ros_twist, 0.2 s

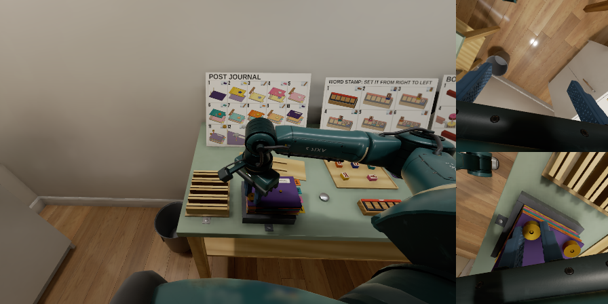R 376 -215 92, 0 -1 -100, 95 31 -1, 24. L 321 329 415, 0 0 -100, 0 100 0, 110. Base. Head -22 42. Camera 107 -32 542, 69 -28 -67, -37 -93 0

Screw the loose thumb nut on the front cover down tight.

right_twist: {linear: {x: -0.002, y: 0.001, z: 0.000}, angular: {x: 0.02, y: -0.01, z: -2.09}}
right_gripper: {position: 0.000}
left_twist: {linear: {x: 0.000, y: 0.000, z: 0.000}, angular: {x: 0.00, y: 0.00, z: 0.00}}
left_gripper: {position: 0.110}
cmd_vel: {linear: {x: 0.000, y: 0.000}, angular: {z: 0.00}}
head: {pan: 0.00, tilt: 0.00}
